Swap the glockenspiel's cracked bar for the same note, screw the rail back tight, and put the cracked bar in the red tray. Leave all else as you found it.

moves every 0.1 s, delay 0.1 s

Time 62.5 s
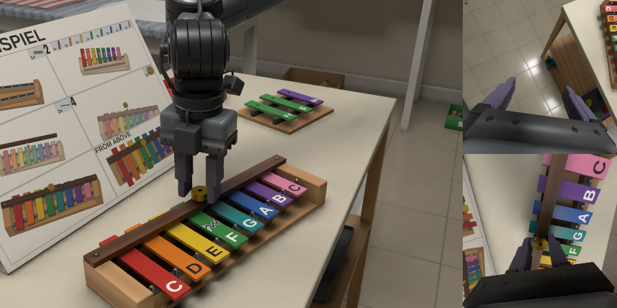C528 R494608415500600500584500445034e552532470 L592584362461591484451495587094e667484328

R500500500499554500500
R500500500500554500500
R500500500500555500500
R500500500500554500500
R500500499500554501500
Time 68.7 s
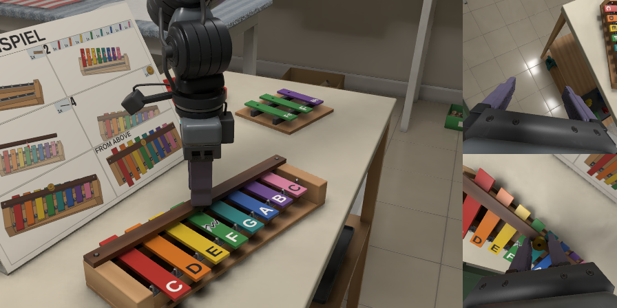C528 R494608415500600500507500600034e542519469 L592584362461591484451495587094e667484328

R501501500500554500500
R500500499500555500500
R500500500500555500500e508512503
R499500500500554500500
R500501501500554500500
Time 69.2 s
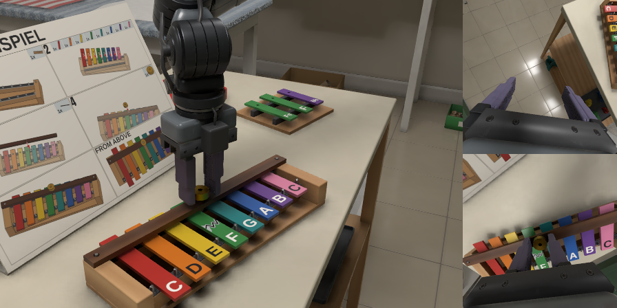C528 R494608414500600500585500553034e544523470 L592584362461591484451495587094e667483328

R500500500500555501500
R500500500500555501500
R501500499500554500500
R500500499499554500500
R500500500499555500500
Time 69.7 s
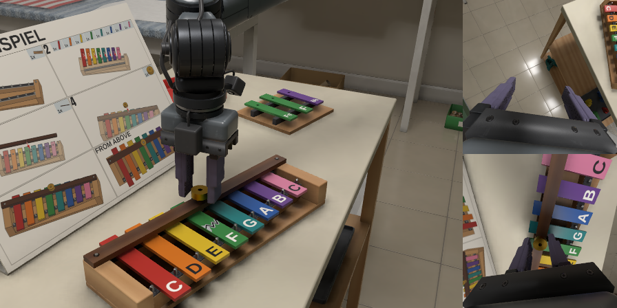C528 R494608415500600500589500454034e550530470 L592584362461591484451495587094e667483328

R500501501500555500500
R500501500500554500500
R500500499500554500500
R500500500500554500500
R500500500500554501500
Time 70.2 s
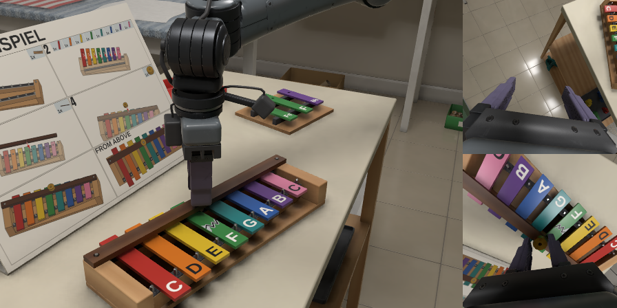C528 R494608415501600500494500400034e560539469 L592584362461591484451495587094e667483328

R500500500500554501500
R500500499500554500500
R500500500500554500500
R500500500500554501500
R500500500500554501500
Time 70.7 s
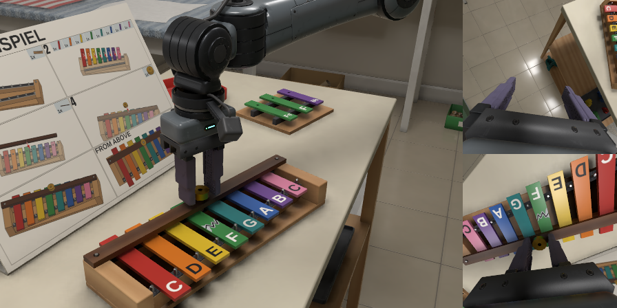C528 R494608415501600500411500455034e567542467 L592584362461591484451495587094e667483328

R500500499500554500500
R499500500500555500500
R500500500500551500466e501499495
R501500500501533500500
R500499500501514500500
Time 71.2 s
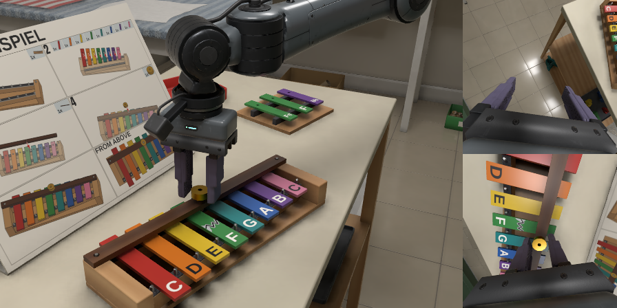C528 R494608415500600499412501548034e568542464 L592584362461591484451495587094e667484328

R499499500
hold
hold
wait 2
R499500500500477501500
R499500500500454501500
